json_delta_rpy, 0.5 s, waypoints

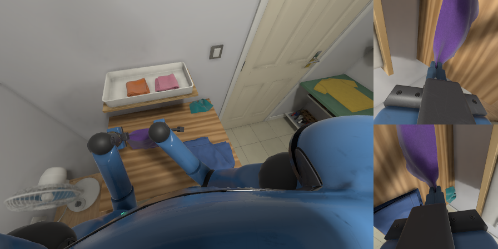R 469 20 1057, 58 0 -81, 81 0 58, 5. L 472 214 1060, 58 0 -81, -81 -1 -58, 4. Base. Camera 98 -18 1629, 53 -14 -84, -26 -97 0

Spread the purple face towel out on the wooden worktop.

{"right": {"position": {"x": -33.4, "y": 6.5, "z": -41.3}, "rotation": {"roll": 0.3, "pitch": 5.9, "yaw": 0.0}, "grip": 0.03}, "left": {"position": {"x": -32.8, "y": 15.7, "z": -40.6}, "rotation": {"roll": 0.2, "pitch": 5.8, "yaw": 0.1}, "grip": 0.02}, "base": {"forward": -0.1, "left": 0.2, "turn_left": 0.0}}
